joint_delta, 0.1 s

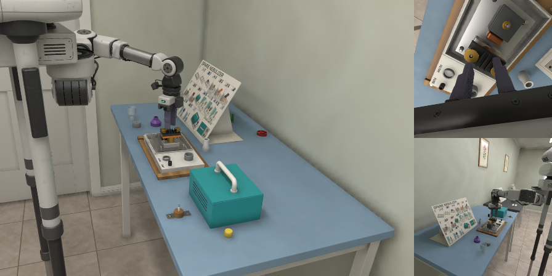R joints -75 101 90 130 82 83 1, 600 59 962, 0 0 -100, 83 56 0, 32. Torso joints 676. Base. Camera 13 -1093 1490, 50 76 -41, 85 -52 7

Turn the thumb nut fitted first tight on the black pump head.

R513517511484493481236500 B500500500
